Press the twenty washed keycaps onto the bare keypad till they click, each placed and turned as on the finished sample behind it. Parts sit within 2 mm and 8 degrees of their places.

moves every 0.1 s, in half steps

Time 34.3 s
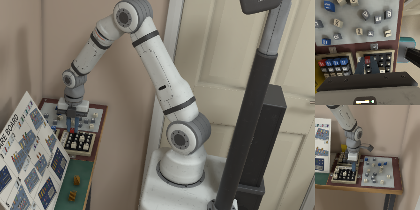C531 R446744581500600500600500499017e492610553

R500514500
R500514500
R502508501
R502498501
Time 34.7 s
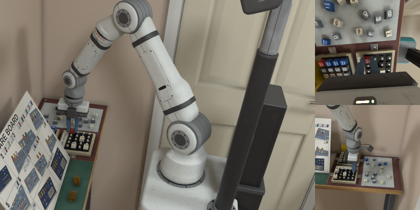C531 R445745581500600500600500499017e492610553

hold
R502496501
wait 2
R500496500500500500510
R500496500500500500504
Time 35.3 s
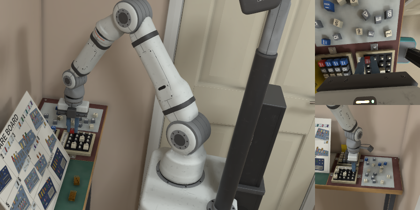C531 R445745581500600500600500499017e492610553

hold
hold
R504488499
R502474499
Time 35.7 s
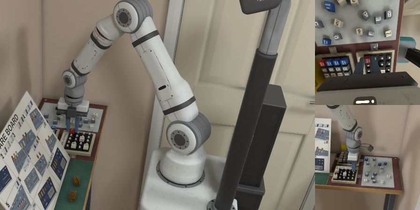C531 R446743581500600500600500499021e493609553

R496470507500492500503
R487478523500476500500
R474488549500452500500
R458494575500422500500
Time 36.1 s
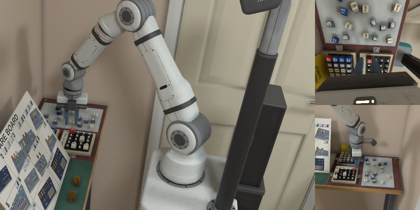C531 R443738587500600500598500518024e494609554

R449500594500404500500
R445502599502398501500
R449510594502402501500
R453524585502410501500
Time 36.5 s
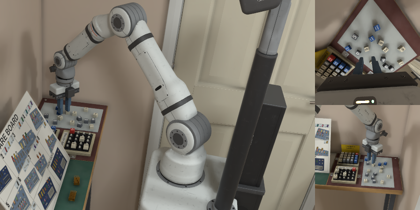C531 R431739607500600499561500580024e488620565

R463532566502428501500
R475528545502452501500
R489516524502474501500
hold
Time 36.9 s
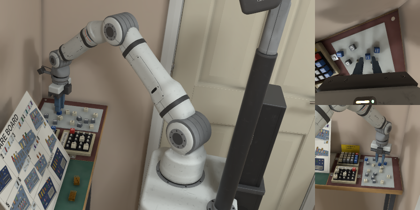C531 R425745618500600500525500597024e483630571

hold
R499500498500500500500
hold
R500500500
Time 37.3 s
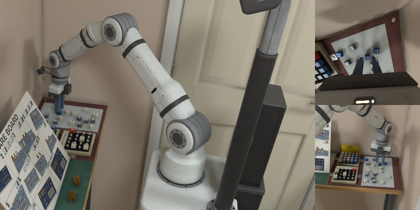C531 R425745618500600500524500597024e483630571

R500504500
R500516500500502500500
R500522500
R500518500
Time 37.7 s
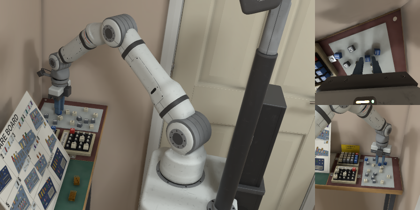C531 R425748618500600500525500597024e482632572

R500512500
hold
R500502500
R500500500500500500476
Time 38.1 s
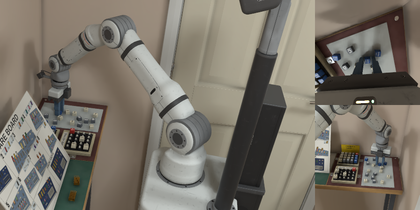C531 R425750618500600500525500597024e482633572

hold
hold
hold
hold
hold
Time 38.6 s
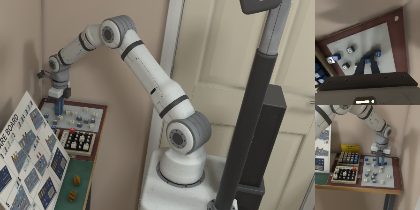C531 R425750618500600500525500597017e482633572

R502482501
R502462499500498500500
R509450490499486502500
R519452478500470500500
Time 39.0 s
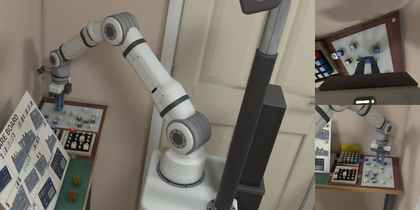C531 R426743617500600500521500598017e484628570

R534468462500446500500
R547484445500424500500
R553494438500414500500
R555498438501412498500
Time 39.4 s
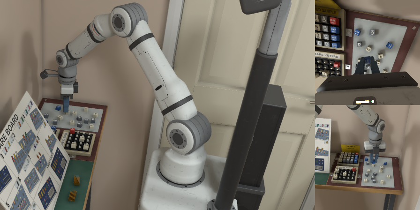C531 R435738607499600500470500595017e490617564

R555500438501412498500
R553500438500412500500
R553498438498412499500
R553498438499414498500
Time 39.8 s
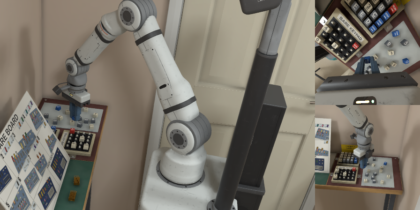C531 R447738593500600500417500556017e496609557

R549500443500420500500
R543502452500430500500
R531506465500450500500
R517512478500470500500
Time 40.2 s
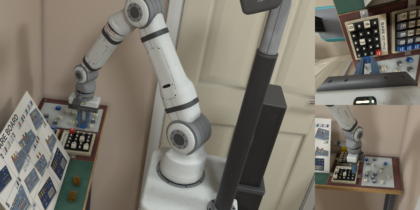C531 R456739582500600500400500508017e501604551

R507508490498486499500
R502502499
R501500502500500500500
hold
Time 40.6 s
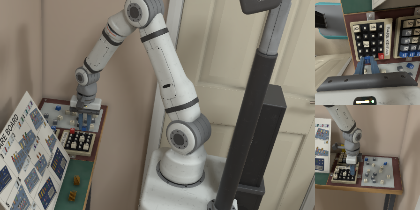C531 R457740581500600500400500501017e501604551

R500502500
R500508500500498500500
R500516500500496500500
R500518500
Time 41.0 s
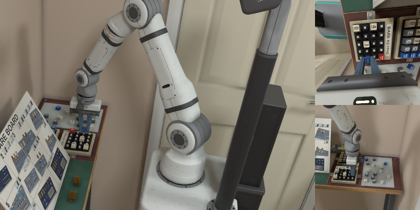C531 R457742581500600500400500500017e499605552

R500516500500498500500
R500514500
R500516500
R500516500
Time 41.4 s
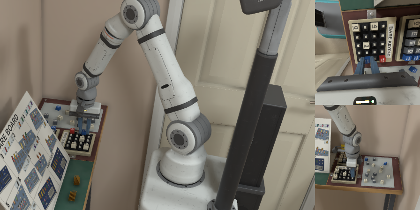C531 R457745581500600500400500499017e498607553

R502516501
R502508501
R502500501
R502496501
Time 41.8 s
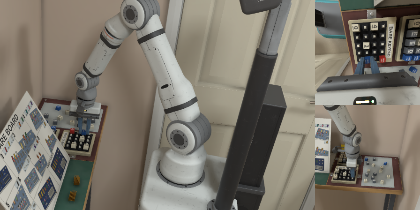C531 R457745581500600500400500499017e498607553

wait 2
R502496501500500500510
R502496501501500498504
R502488501
R502472501500500500500
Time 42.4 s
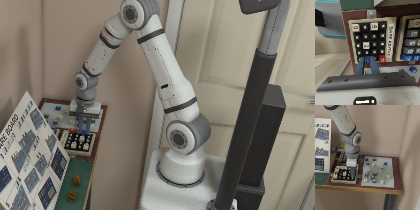C531 R457744581501600500400501499017e498607553

R502462509500502500507
R506472522500506500500
R506488552500510500500
R510494582500516500500
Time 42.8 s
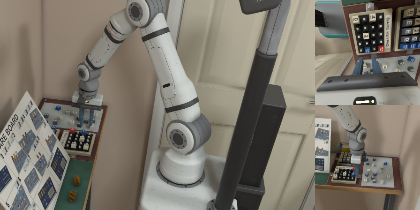C531 R458738589500600500400500505024e502605554

R516498600500520500500
R518500607500522500500
R515510602502522501500
R513526593502518501500
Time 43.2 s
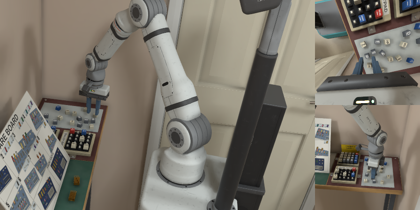C531 R461740612500600500402500521024e503610565

R511532574500514500500
R507526548501510498500
R506514524502506499500
R502506509502502501500
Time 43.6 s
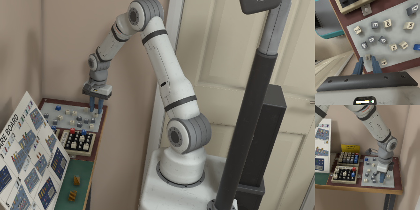C531 R463745621500600500404500527024e502616573

hold
hold
hold
hold
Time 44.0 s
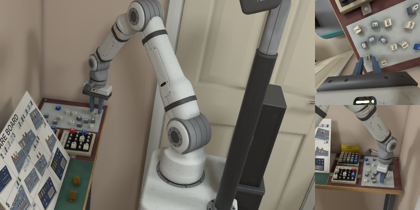C531 R463745621500600500404500527024e502616574

R500510500
R500520500
R500522500
R500516500
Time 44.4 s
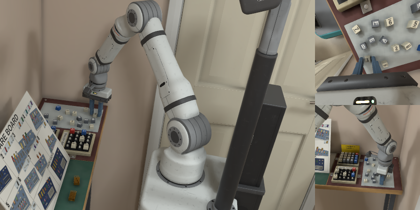C531 R463749621500600500404500527024e501618575

R500510500
hold
hold
R500498500500502500476
hold
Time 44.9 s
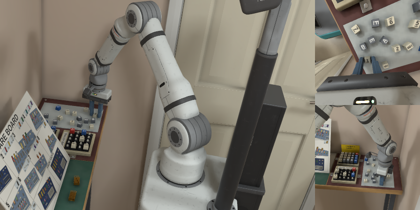C531 R463750621500600500404500528024e501619576

R500500500500500500500
hold
hold
hold
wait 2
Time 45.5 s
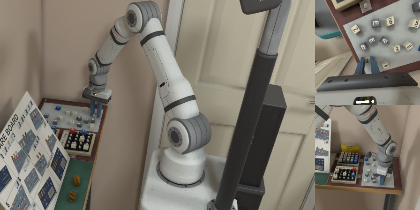C531 R463749621500600500404500528017e501618575

R501482498
R501462496500502500500
R499450483500510500500
R495452465500520500500
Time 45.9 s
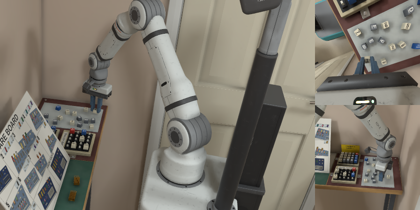C531 R463741619500600500406500533017e503614572

R493468436500538500500
R490486408500554500500
R490498395498562499500
R490500393498564499500
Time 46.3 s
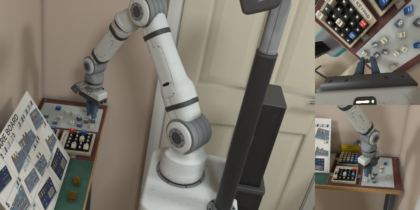C531 R461738599500600500426500568017e503607561

R490500395498564499500
R490500395498564499500
R488500395499564502500
R489500397499562502500
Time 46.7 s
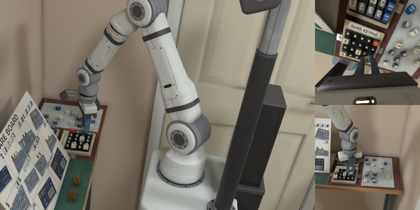C531 R458738576500600501466499594017e502603549

R492500404498558499500
R492500417498550499500
R494506440498536499500
R496510463498522501500
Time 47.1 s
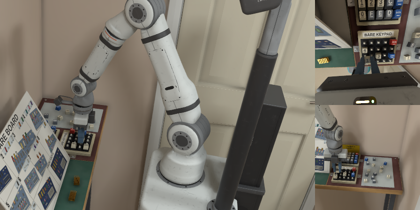C531 R457739560500600500498500600017e501601540

R496508484498512501500
R499504496500504500500
hold
hold
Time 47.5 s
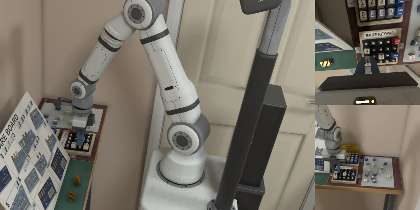C531 R457740559500600500502500600017e500601540

R500508500
R500516500500498500500
R499518502
R499516502
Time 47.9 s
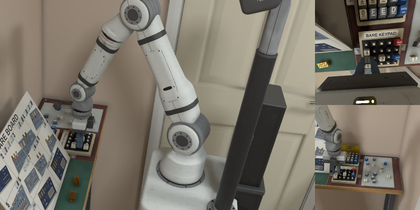C531 R456743559500600500501500600017e498602541

R500516500
R500516500
R500516500
R500516500
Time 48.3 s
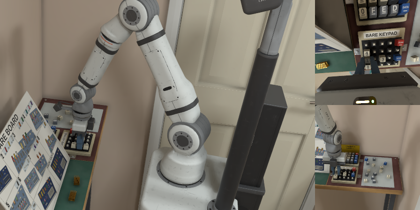C531 R457745559500600500501500600017e496603541

R500510500
R500500500
R500498500
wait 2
R500498500500500500510
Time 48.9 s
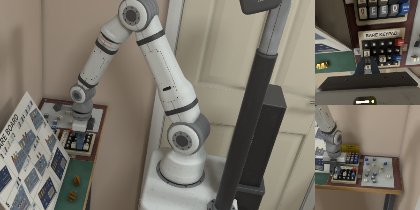C531 R457745559500600500501500600017e497603541

R500498500500500500504
hold
hold
hold
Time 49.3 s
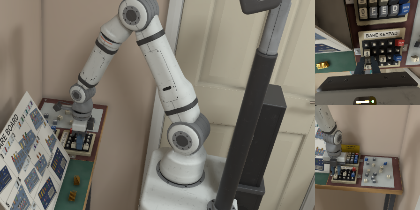C531 R457744559500600500501500600020e497603541

hold
R501490502
R501474502
R502468509500500500503
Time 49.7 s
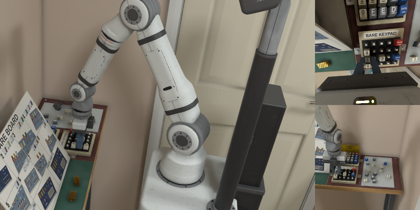C531 R457742559500600500501500600021e499602540

R500476523
R497486549500498500500
R497494578500496500500
R498498597500496500500
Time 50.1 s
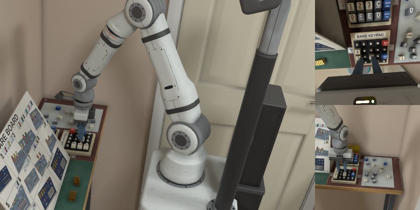C531 R456738569500600500499500600024e501602545

R496500603500496500500
R497500601
R499502601502496499500
R497510599502496501500
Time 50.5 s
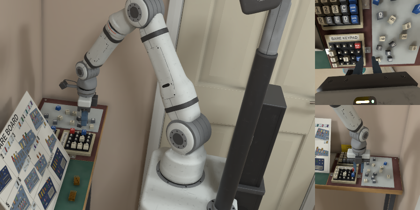C531 R456739592500600499496501600024e501606556

R498524589502496501500
R497530570
R498526545
R500516523500498500500
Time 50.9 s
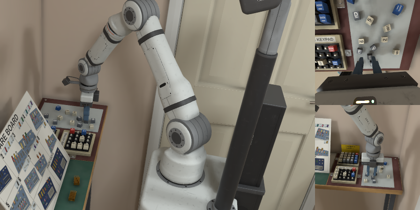C531 R455744607500600500495500600024e498613566

R502506509
hold
hold
hold
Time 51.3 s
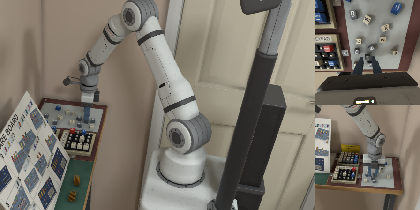C531 R455745608500600499494501600024e498614567

hold
R500510500500502500500
R498522499
R498522499
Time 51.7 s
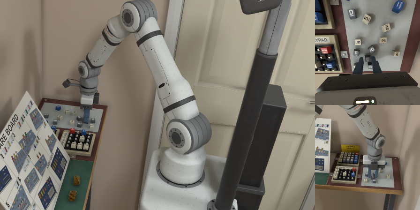C531 R455748608500600499495501600024e497615568

R500516500
R502508501
hold
R500502500
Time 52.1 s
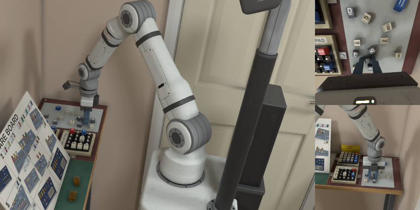C531 R455750608500600500495501600024e496617569

R500500500500500500476
hold
R500500500
hold
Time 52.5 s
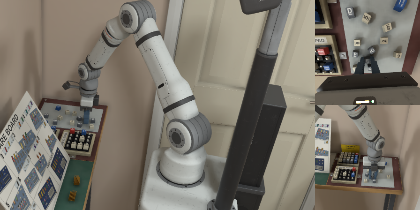C531 R455750608500600500495500600017e496617569

hold
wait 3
R500482500
R501462496
R504450485
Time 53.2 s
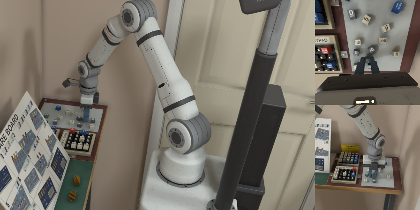C531 R455746608500600500495500600017e498614567

R508452465500502500500
R512468437500504500500
R517486411500504500500
R518496399500504500500
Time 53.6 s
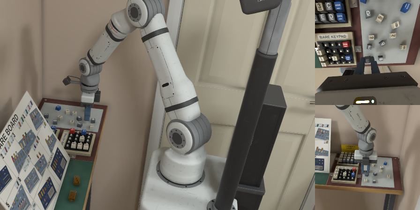C531 R458739595500600500497500600017e502606558

R518500397500506500500
R518500405498506499500
R516500419498504499500
R512506443
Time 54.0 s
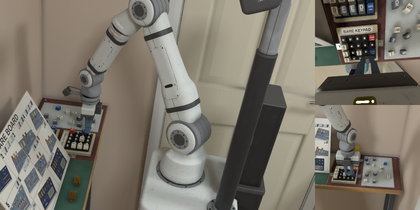C531 R461738575500600500501500600017e504601547

R505512466
R502508484
hold
hold
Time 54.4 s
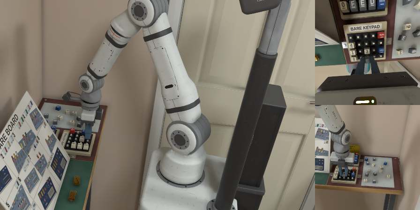C531 R462740570500600500501500600017e503601545

R499500502
R499502502500502500500
R500510500
R500516500
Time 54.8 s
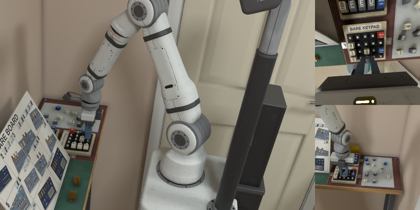C531 R462741570500600500502500600017e503601546

R500518500
R500516500
R500516500
R500516500
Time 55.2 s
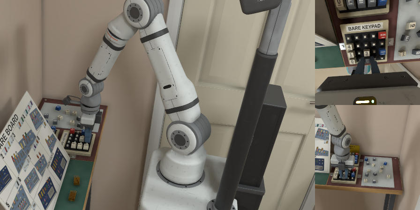C531 R462744570500600500502500600017e500603548

R500516500
R500516500
R500508500
R500500500
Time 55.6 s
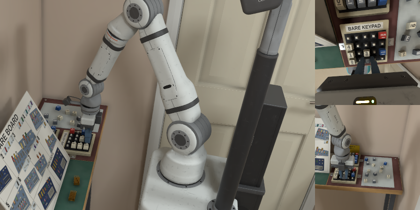C531 R462745570500600500502500600017e500603548

R500496500
hold
hold
R500496500500500500510
R500496500500500500504
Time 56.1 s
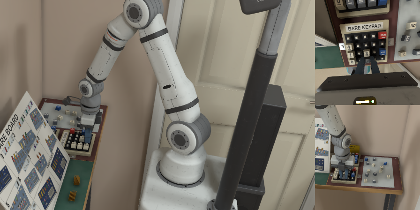C531 R462745570500600500502500600017e500603548

R500488500
R500472500
R498462508500500500506
R492468521
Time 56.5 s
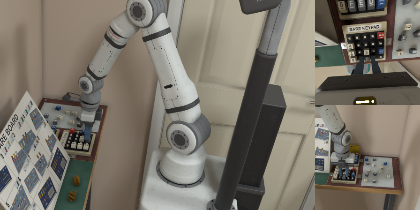C531 R462740570500600500501500600021e503601546

R478486550
R465496580500498500500
R460500597
R456500604500496500500
